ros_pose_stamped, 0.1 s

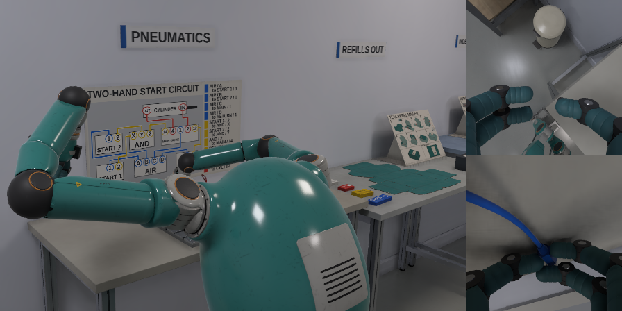R 741 -156 858, 65 -1 -76, 24 95 19, 0, tips 0 -9 128, 12 13 131, -12 -1 126. L 343 422 1101, 19 20 -96, 73 -69 0, 22, tips 0 20 129, 12 -19 131, -12 -19 131. Base. Camera -844 848 1489, 74 -63 -24, -64 -77 2
right_pose: {position: {x: 0.7414, y: -0.1560, z: 0.8578}, orientation: {x: 0.145, y: 0.927, z: 0.049, w: 0.342}}
right_gripper: {position: 0.0000}
right_thumb: {thumb_x: 0.0000, thumb_y: -0.0093, thumb_z: 0.1284}
right_index: {index_x: 0.0115, index_y: 0.0133, index_z: 0.1308}
right_middle: {middle_x: -0.0115, middle_y: -0.0012, middle_z: 0.1259}
left_pose: {position: {x: 0.3429, y: 0.4220, z: 1.1013}, orientation: {x: -0.910, y: -0.391, z: -0.128, w: 0.057}}
left_gripper: {position: 0.0218}
left_thumb: {thumb_x: 0.0000, thumb_y: 0.0200, thumb_z: 0.1293}
left_index: {index_x: 0.0115, index_y: -0.0189, index_z: 0.1306}
left_middle: {middle_x: -0.0115, middle_y: -0.0189, middle_z: 0.1307}
base: {forward: 0.0000, left: 0.0000, turn_left: 0.000}

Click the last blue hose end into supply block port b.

right_pose: {position: {x: 0.7417, y: -0.1567, z: 0.8557}, orientation: {x: 0.145, y: 0.927, z: 0.047, w: 0.342}}
right_thumb: {thumb_x: 0.0000, thumb_y: 0.0070, thumb_z: 0.1161}
right_index: {index_x: 0.0115, index_y: -0.0077, index_z: 0.1187}
right_middle: {middle_x: -0.0115, middle_y: -0.0082, middle_z: 0.1208}
left_pose: {position: {x: 0.3433, y: 0.4219, z: 1.1012}, orientation: {x: -0.910, y: -0.391, z: -0.128, w: 0.057}}
left_gripper: {position: 0.0216}
left_thumb: {thumb_x: 0.0000, thumb_y: 0.0202, thumb_z: 0.1299}
left_index: {index_x: 0.0115, index_y: -0.0189, index_z: 0.1307}
left_middle: {middle_x: -0.0115, middle_y: -0.0190, middle_z: 0.1310}
base: {forward: 0.0000, left: -0.0001, turn_left: 0.000}
